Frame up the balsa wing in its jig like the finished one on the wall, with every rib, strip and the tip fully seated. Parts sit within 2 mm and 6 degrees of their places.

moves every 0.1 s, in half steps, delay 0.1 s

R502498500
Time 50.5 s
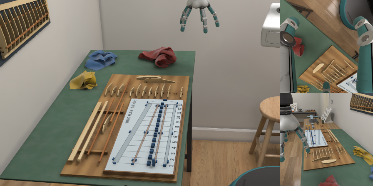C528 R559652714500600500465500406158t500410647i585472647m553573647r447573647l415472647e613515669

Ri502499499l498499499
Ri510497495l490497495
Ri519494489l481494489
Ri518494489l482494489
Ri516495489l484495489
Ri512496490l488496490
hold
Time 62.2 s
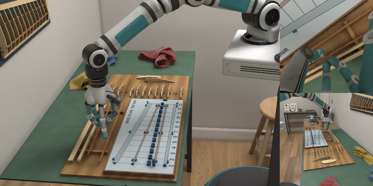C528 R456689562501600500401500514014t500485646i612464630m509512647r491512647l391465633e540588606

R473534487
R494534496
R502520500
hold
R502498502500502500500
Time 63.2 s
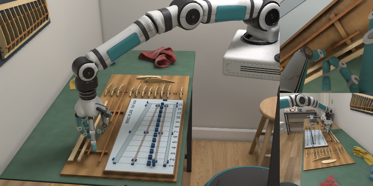C528 R448698559500600500401500515014t500485646i612464630m509512647r491512647l391465633e535605604

R510514500500494500500
R508510500
R506510502500498500500
R504508502
R506506502
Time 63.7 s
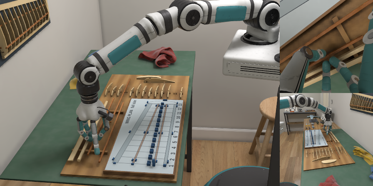C528 R449702558501600500401501511014t500485646i612464630m509512647r491512647l391465633e535606604

R508504502
R506504502
R504506500
hold
hold
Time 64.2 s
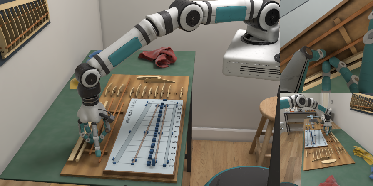C528 R450704558501600500401501511014t500485646i612464630m509512647r491512647l391465633e535607603

R504498502
hold
Rt500502500i501500499m499498500r501498500
Rt500505500m497496500r503496500
hold
Rt500505500m497496500r503496500
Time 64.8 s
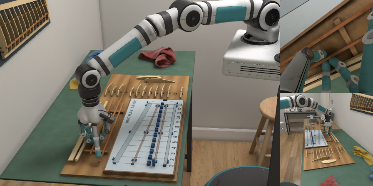C528 R450704558501600500401501511009t500488646i611464631m508510647r493510647l391465633e535607603

Rm496495499r504495499
Rt500502499m498498499r502498499
Rt500505496i501500499m497496496r503496496l498499498
Rt500508494i498501502m495494494r505494494l501500501
Rt500509495i494502505m494493495r506493495l504501504
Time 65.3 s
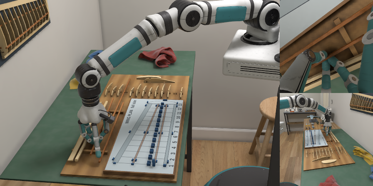C528 R450704558501600500401501511005t500490646i610464632m507508647r493508647l391465633e535607603

Rt500508496i493502505m495494496r505494496l506502505
Ri493502505l506502505
Ri494502505l505502504
Ri494502504l504501503
Ri493502504
Ri496501502
